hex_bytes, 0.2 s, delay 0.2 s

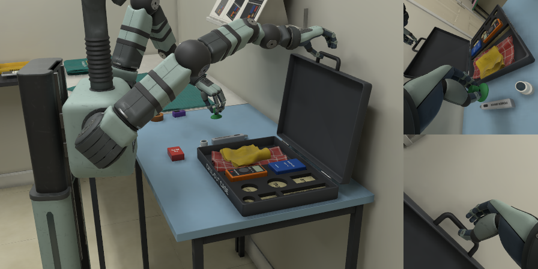R 358 307 1430, 67 71 21, 68 -70 23, 28, tips 12 19 105, 18 60 105, 3 60 105, -10 60 102. L 34 548 1610, 24 97 4, -73 16 66, 13, tips 13 -26 104, 18 -50 106, 2 -52 106, -11 -45 102. Base. Camera 1484, -1 37 93, 100 2 0

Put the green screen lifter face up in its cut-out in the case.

8058097A8800800800A54800800800800800800800800800800800800800800800800800800FE5800800800800800800800800800800800800800800800
